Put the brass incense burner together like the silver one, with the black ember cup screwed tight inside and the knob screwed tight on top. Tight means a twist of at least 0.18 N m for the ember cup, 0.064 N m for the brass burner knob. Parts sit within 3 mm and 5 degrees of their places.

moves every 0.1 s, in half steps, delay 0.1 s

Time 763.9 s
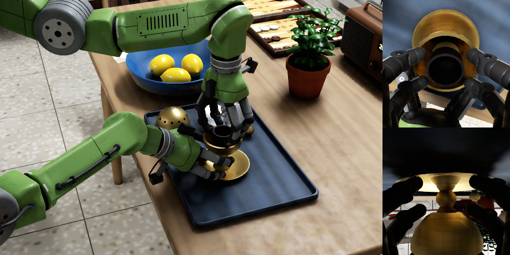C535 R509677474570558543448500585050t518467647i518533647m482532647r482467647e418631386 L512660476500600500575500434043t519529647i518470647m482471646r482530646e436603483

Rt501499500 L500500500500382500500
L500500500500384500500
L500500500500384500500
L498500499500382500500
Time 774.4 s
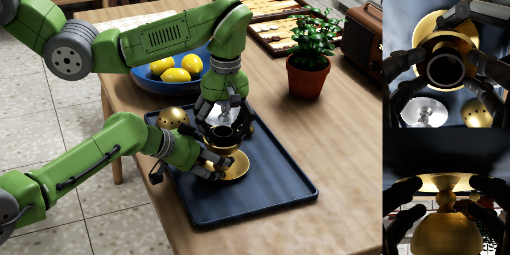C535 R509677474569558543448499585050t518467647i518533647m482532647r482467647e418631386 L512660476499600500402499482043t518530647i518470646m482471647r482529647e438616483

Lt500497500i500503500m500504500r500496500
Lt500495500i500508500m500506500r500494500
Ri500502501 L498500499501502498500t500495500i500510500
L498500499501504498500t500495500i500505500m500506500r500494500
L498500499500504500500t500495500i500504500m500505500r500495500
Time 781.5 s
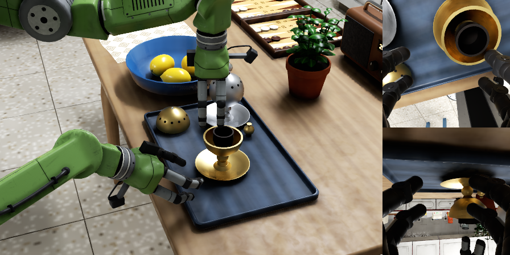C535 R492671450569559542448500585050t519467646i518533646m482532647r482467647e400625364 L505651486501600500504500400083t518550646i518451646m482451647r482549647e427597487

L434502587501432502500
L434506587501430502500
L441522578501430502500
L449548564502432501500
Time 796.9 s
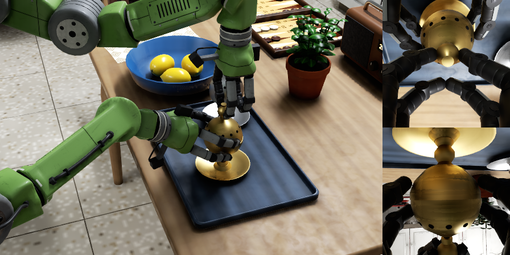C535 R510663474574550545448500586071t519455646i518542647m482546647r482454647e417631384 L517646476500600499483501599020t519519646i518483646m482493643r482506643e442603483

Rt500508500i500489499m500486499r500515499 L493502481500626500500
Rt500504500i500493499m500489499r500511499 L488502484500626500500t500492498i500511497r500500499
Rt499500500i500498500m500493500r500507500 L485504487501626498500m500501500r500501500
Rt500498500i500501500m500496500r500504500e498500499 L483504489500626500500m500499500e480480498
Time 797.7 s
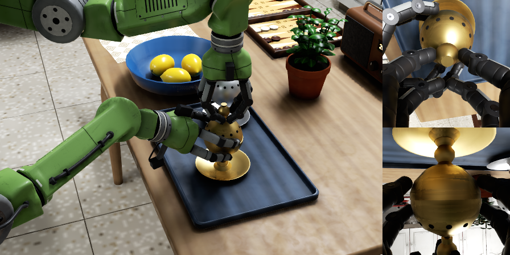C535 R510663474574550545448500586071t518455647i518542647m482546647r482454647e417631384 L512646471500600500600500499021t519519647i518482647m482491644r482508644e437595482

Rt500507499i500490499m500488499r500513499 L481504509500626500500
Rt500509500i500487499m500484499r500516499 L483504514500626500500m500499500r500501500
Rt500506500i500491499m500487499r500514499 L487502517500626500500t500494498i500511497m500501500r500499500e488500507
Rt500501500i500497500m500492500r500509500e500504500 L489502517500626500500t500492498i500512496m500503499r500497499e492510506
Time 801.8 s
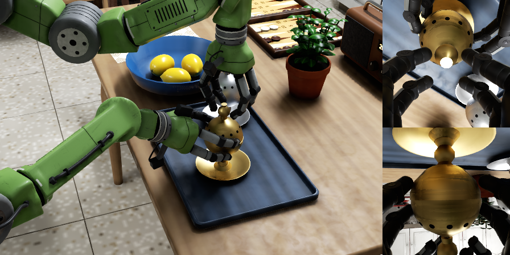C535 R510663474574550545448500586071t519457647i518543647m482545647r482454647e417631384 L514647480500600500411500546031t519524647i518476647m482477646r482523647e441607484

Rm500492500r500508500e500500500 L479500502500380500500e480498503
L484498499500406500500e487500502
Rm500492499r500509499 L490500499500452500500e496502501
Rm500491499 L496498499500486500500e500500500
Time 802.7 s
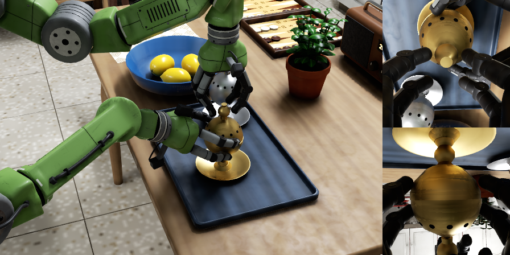C535 R510663474574550545448500586071t519457646i518543647m482545646r482455646e417631384 L511647480500600500403500474029t519523647i518477647m482477646r482523647e438607485

L500498500500510500500t500499500i500502499m500501500r500499500
Rm500489499 L504498501500536500500t500492497i500512495m500510496r500490496
Rm500488499r500512499 L510500501500576500500t500485493i500522490m500520491r500480491
L515498498500608500500t500482492i500527488m500523489r500476489
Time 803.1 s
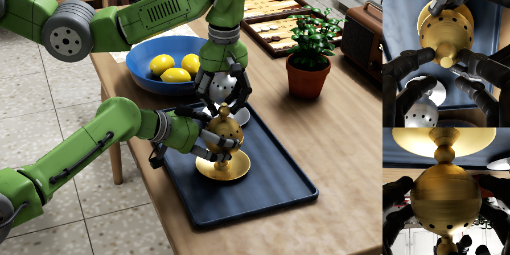C535 R510663474574550545448500586071t519457646i518543647m482545647r482455647e417631384 L511647480500600500401500484022t519519647i518481647m482483646r482517646e438607485

Rr500513499 L516498494500618500500i500525489m500515493r500485493
Rm500487499 L516498490500620500500i500525489m500510496r500490496
Rr500513499e500502500 L514496488498620499500t500484494i500524490m500509497r500491497e507472496
Re500504500 L511496484499620498500i500523491r500492497e506472495
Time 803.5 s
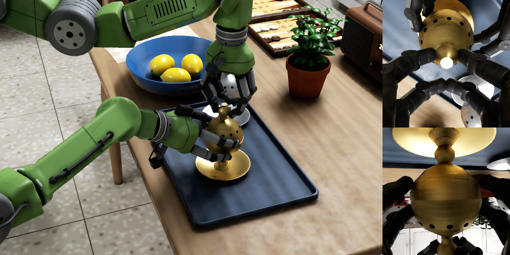C535 R510663474574550545448500586071t519457646i518543647m482545647r482455647e417631384 L515647479499600500419499559020t519518646i518482646m482494641r482506641e441603484

Rm500486499r500514499 L507496483499620498500t500485495i500522492m500508497
L501498482500620500500t500486495i500520492m500506497r500494497
Rr500515499 L499498481500620500500t500487495i500518493m500505498r500495498
L495498482500620500500t499489496i500517494m500503499r500498499
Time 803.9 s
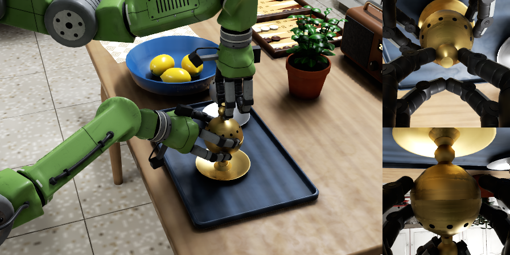C535 R510663474574550545448500586071t519457646i518543647m482545647r482455647e417631384 L517647476500600500491500600020t519518646i518482646m482494642r482506642e441598483

Rm500485499 L491498483500620500500t499490497i500515495m500501500r500499500
L486498483500620500500t500491497i500514495m500499500r500500499
Rr500516499 L485498487500620500500t500491497i500513496r500501500
Rm500484499e502500501 L482498490500620500500t500492497i500511496m500499500e484478499
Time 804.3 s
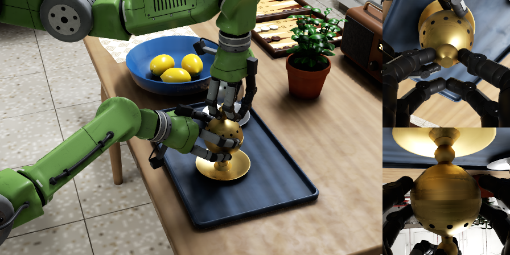C535 R510663474574550545448500586070t519457646i518543647m482545647r482455647e417631384 L516647473500600500569500573021t518518647i518482647m482493643r482507643e440595482

L481498494500620500500m500499501r500501501
Rr500517498 L480498498500620500500
Rm500483498 L479500500500620500500i500512496e482496503
L480500504500620500500e484506504
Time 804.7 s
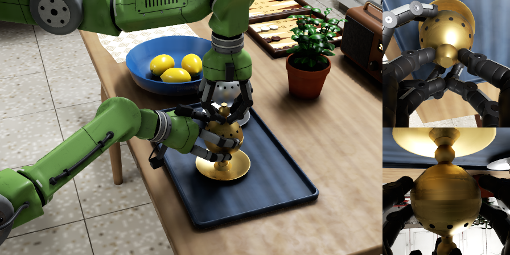C535 R510663474574550545448500586070t519457646i518543647m482545647r482455647e417631384 L512647471500600500600500496021t518518647i518481647m482492643r482508643e436591482

Rr500517498e500502500 L483498509500620500500e486516504
Rm500483498r500518498 L483498514500620500500e488512505
Rm500482498 L487498515500620500500e490508505
L491498516500620500500t500493497i500511496m500499500r500501500e494504505
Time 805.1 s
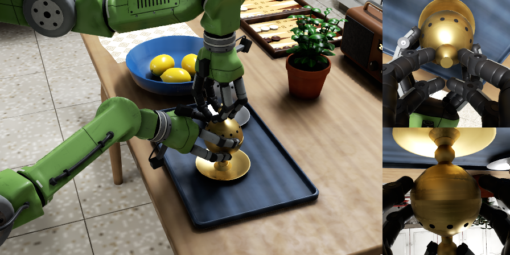C535 R510663474574550545448500586070t519457646i518543647m482545646r482456646e417631384 L509647473500600500563500423021t518518647i518481647m482491644r482508643e433593483

Rr500518498 L494500519502622501500e498504506
Rm500481498r500519498 L499498518502622501500e501498504
L503498518500620500500t500491497i500512496m500502499r500499499
L504498514500594500500t500489496i500515495m500505498r500496498
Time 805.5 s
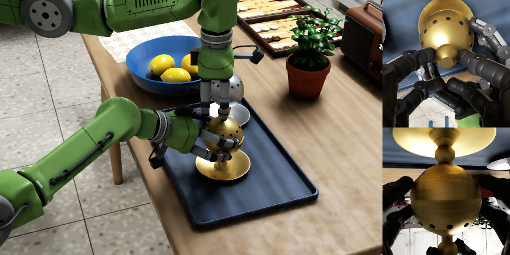C535 R510663474574550545448500586070t519457646i518543647m482545646r482456646e417632384 L508647477500600500484500401021t518519646i518482647m482491644r482509643e432594484

L502498507500550500500t500488496i500516494m500506498r500495498
Rm500480498r500520498 L499498502m500504498
Lt500489496
Li500515494m500501499r500498499
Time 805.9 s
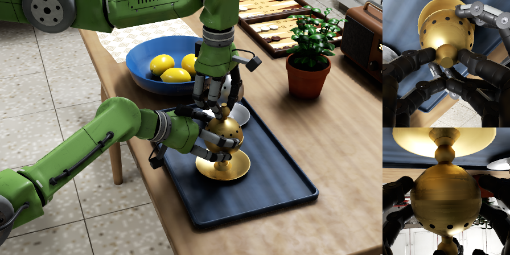C535 R510663474574550545448500586070t519457646i518543647m482545647r482456646e417631384 L509647478500600500444500417020t518518646i518482647m482494643r482507642e432592484

Rm500479498 Lt500495499i500508498m500501500r500499500
Rr500521498 Lt500499500i500501500m500501500r500501500
L498498499500496500500t500501500i500499500m500499500
L496500499500490500500t500501500i500498500m500499500r500502500
Rm500478497 L495500494500464500500t500502499i500498499m500497500r500502500
L493500488500424500500t500502499i500497499m500497500r500503500
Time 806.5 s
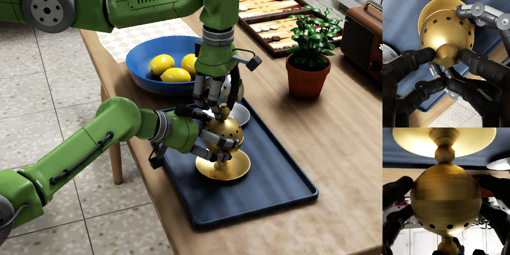C535 R510663474574550545448500586070t519457646i518543647m482544647r482456646e417631384 L508647478500600500446500416024t518520647i518480647m482493643r482508642e432592484

Rr500522498 L495498482501392498500t500504500i500497500m500490502r500509502
L497498480501382498500t500503500m500488503r500511503
Rm500477497 L499498481500380500500t500501500m500489503r500510503
L503500482500380500500i500499500m500493502r500507502
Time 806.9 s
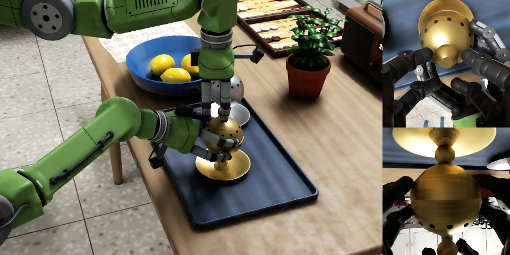C535 R510663474574550545448500586070t519457646i518543647m482544646r482456647e417631384 L508647475500600500509500400030t518524647i518477647m482485644r482515644e432595483

Rr500523497 L509500484500380500500m500496501
L512498487500380500500r500503501
Rm500476497 L514498489498380499500
L515500492501378498500
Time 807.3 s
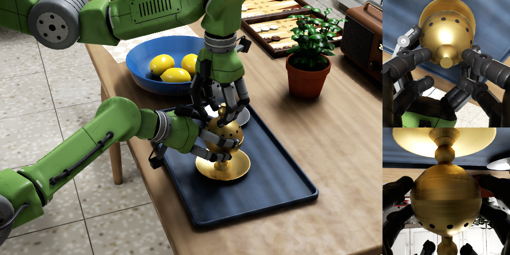C535 R510663474574550545448500586070t519457646i518543647m482544646r482456647e417631384 L510647472500600500580500441031t518524646i518477647m482478646r482522646e435599482

Rr500524497 L516500496500378500500
L516498501500380500500
L517498505500380500500
Rm500475497 L514498508500382500500
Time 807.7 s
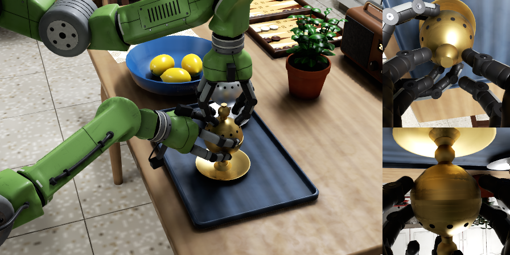C535 R510663474574550545448500586070t519457646i518543647m482544647r482456647e417631384 L513647471500600500598500522031t518524646i518476647m482477646r482523646e439603481

L513498512501380498500
Rr500525497 L510498516501380498500
Rm500475496 L506500516500380500500
L503500518500380500500
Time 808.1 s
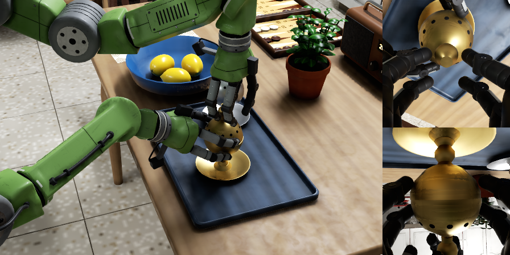C535 R510663474574550545448500586070t519457646i518543647m482544647r482456647e417631384 L516647474500600500549500587031t518524646i518476647m482477646r482523646e443606482

Rm500474496 L499498518500380500500e504506507
Rr500525496 L495498517500380500500e498500508
Rr500526496 L490498518500380500500e493498508
Re501500502 L487500515500380500500e488498507
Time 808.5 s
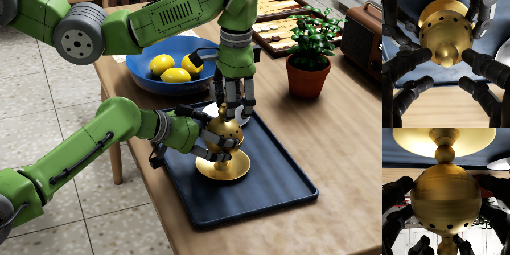C535 R510663474574550545448500586070t519457646i518543647m482544647r482456647e417631384 L517647477500600500467500594031t518524646i518476647m482477646r482523646e444607483

L484500512501380498500e486500506
Rm500473496e500504500 L483500509500380500500e482498503
L481498507500380500500e484500504
L480498503500380500500e485502502
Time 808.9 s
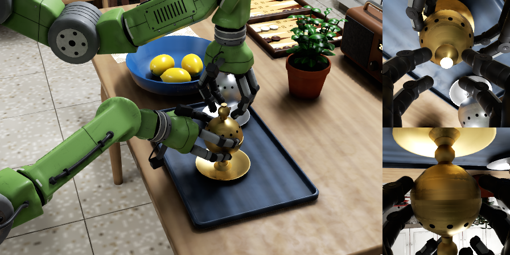C535 R510663474574550545448500586070t519457646i518543647m482544647r482456647e417631384 L514647480500600500407500537031t518524646i518476647m482477646r482523646e441607484

Rr500527496 L484498499500404500500e487504500
L490500497500450500500e494502500
Rm500472495 L496500499
hold
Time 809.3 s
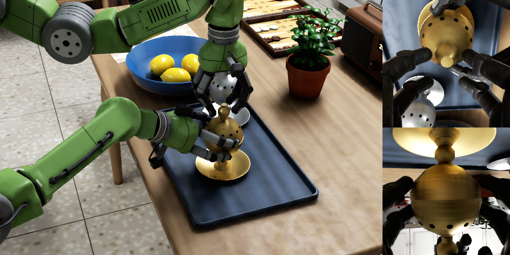C535 R510663474574550545448500586070t519457646i518543647m482544647r482456647e417631384 L511647480500600500403500474031t518524646i518476647m482477646r482523646e438608485

hold
Rr500528495 Lt500496500i500505500m500504500r500495500
L498498499500502500500
Rm500471495 L500498500500508500500t500496500i500505500r500495500
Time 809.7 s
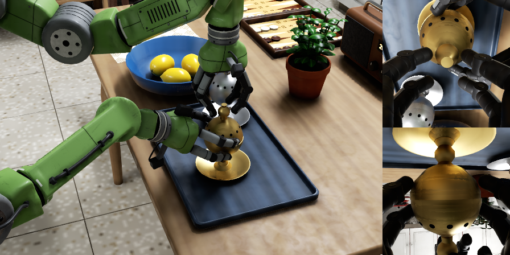C535 R510663474574550545448500586070t519457646i518543647m482544647r482456647e417631384 L511647480500600500403500474027t518522646i518478647m482479646r482521647e438608485

L500500500500518500500t500496500i500505500m500504500r500496500
L506500502500556500500t500497499i500505498m500504499r500495498
L513500500500594500500t500490496i500516494m500514495r500485494
Rr500529495 L518498497500616500500t500483493i500526488m500523490r500477489
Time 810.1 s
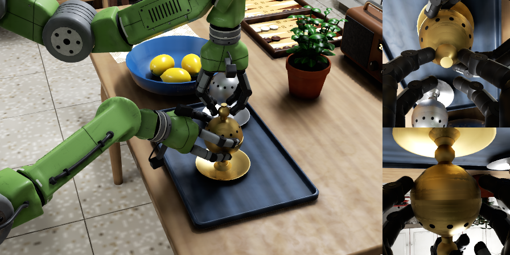C535 R510663474574550545448500586070t519457646i518543647m482544647r482456647e417631384 L512647480500600500400500500022t518519646i518481647m482484646r482515646e438607485

L517498493500620500500t500483493i500527488m500521490r500480490
Rm500470495 L514496489501620498500t500482493m500514494r500487494
L510496486501620498500t500484494i500524490m500511496r500490496
L507498483500620500500t500485495i500523491m500509497r500491497
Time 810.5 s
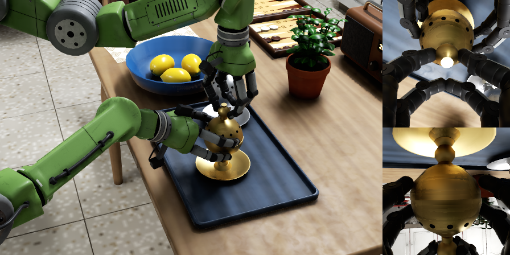C535 R510663474574550545448500586070t519457646i518543647m482544647r482456647e417631384 L516647479500600500434500575019t518518646i518482646m482494642r482505641e441603484

Re501502502 L505498483500620500500t500487495i500521491m500507496r500493497e504472495
L501498482498620499500t500488496i500519493m500505497r500495498
Rm500469494r500530495 L497498482500620500500t500489496i500516494m500503498r500497499
L493498481500620500500t500491497i500515495m500502500r500498500
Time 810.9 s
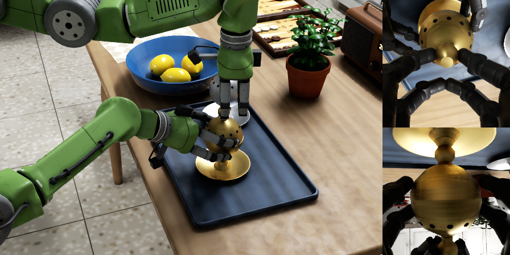C535 R510663474574550545448500586070t519457646i518543647m482544647r482456647e417631384 L517647476500600500502500600020t519518646i518482646m482494643r482505642e441598483

L490498484500620500500i500514495m500501500r500499500
Rr500530494 L486498485500620500500t500492497i500513495m500501500r500500499
L483498489500620500500t500493498i500512496m500500499r500501500
Rm500468494 L481498492500620500500i500511496m500499500
